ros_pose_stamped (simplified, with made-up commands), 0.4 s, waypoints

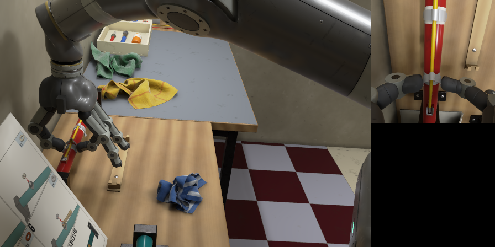R 720 -38 92, 0 0 -100, -91 -42 0, 24, tips 0 -26 158, 30 110 169, 0 21 160, -30 100 174. Base. Camera 235 560 586, 31 -82 -48, -91 -40 9
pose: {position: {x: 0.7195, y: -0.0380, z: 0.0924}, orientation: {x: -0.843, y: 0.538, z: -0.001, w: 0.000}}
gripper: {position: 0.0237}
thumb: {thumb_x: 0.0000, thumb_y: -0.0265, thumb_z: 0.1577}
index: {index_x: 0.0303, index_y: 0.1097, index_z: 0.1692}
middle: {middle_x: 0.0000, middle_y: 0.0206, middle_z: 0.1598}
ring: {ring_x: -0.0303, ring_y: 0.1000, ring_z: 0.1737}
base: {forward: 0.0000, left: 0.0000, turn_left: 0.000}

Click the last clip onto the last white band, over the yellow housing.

pose: {position: {x: 0.7192, y: -0.0375, z: 0.0772}, orientation: {x: -0.843, y: 0.538, z: -0.001, w: 0.000}}
gripper: {position: 0.0089}
thumb: {thumb_x: 0.0000, thumb_y: -0.0244, thumb_z: 0.1567}
index: {index_x: 0.0303, index_y: 0.1141, index_z: 0.1657}
middle: {middle_x: 0.0000, middle_y: 0.0171, middle_z: 0.1588}
ring: {ring_x: -0.0303, ring_y: 0.1056, ring_z: 0.1706}
base: {forward: -0.0001, left: 0.0000, turn_left: 0.000}
